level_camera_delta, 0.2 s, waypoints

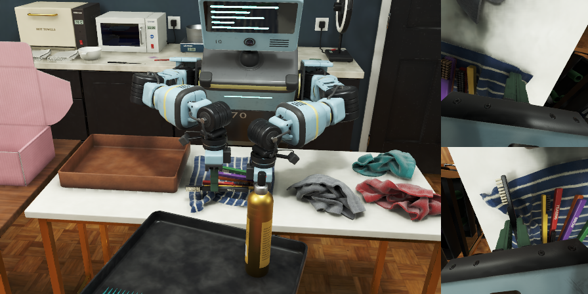R -13 622 1062, 0 100 -1, 1 1 100, 11. L 121 664 1044, 1 100 -1, -10 -1 -100, 0. Base. Camera 1477, 0 43 90, 100 -1 0

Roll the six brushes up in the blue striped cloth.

R493499500500500500496 L500505500500500500505
